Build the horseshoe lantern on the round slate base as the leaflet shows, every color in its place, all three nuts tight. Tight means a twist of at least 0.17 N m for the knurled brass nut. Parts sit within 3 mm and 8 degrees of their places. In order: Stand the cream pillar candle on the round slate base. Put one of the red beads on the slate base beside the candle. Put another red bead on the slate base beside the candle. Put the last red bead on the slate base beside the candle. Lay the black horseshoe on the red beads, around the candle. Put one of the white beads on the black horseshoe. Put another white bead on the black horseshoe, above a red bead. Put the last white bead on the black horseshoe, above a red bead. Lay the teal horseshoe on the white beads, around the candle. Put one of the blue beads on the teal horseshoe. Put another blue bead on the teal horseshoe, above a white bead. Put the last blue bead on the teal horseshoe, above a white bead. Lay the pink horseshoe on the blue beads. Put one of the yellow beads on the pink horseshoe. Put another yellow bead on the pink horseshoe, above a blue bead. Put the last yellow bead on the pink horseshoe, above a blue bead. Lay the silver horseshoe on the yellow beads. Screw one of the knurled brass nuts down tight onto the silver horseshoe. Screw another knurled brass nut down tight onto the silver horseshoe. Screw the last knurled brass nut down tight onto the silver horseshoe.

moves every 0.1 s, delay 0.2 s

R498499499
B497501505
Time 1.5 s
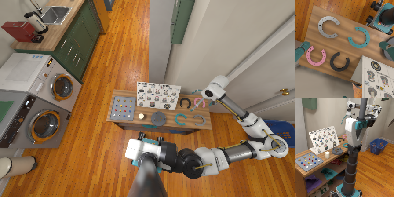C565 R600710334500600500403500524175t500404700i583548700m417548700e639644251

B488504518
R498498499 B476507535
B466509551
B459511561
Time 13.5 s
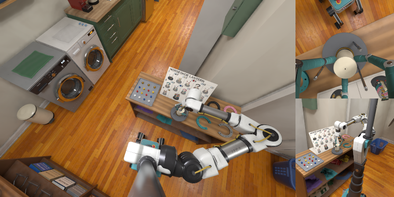C565 R569730322500600500478500598045t500472698i525515699m474515699e635643260

hold
hold
R499499499t500513497i478489493m522490493
Rt500505499i493496498m508496498
Rt500499500i501500500m499500500
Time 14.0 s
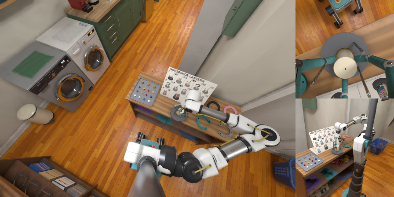C565 R569732322500600500478500598047t500472698i526516699m474516699e635643260

R498499500t500499500i501501500m499500500
Rt500498500i501501500m499501500
Rt500498500i501501500m499501500
Rt500497500i502502500m497502500
Ri502501500m498501500
Rt500498500i502501500m498501500
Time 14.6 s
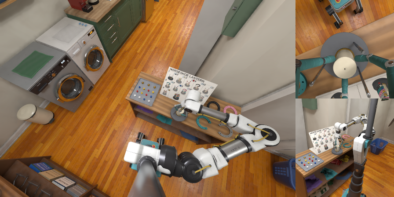C565 R569732322500600500478500598054t500467698i529517699m470517699e635643261

Rt500498500i502501500
Rt500498501
Rt500498501
R499497499
R499485499
R499469499
R498450500500498500500
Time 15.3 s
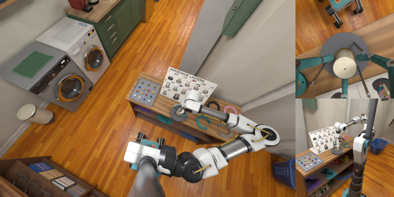C565 R569731322500600500478500598059t500464699i531518699m469518699e635643260

R494439502500497500500e496473496
R478447512500494500500e487470516
R459464524499491500500
R444485534499488499500
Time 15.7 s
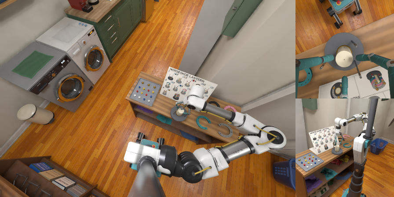C565 R567713324500600501475499597059t500464699i531518699m469518699e633635261

R438499539499487499500
R437507539500486500500e459495560
R437510539501485501500e456499556
R438512539501484501500e454502552
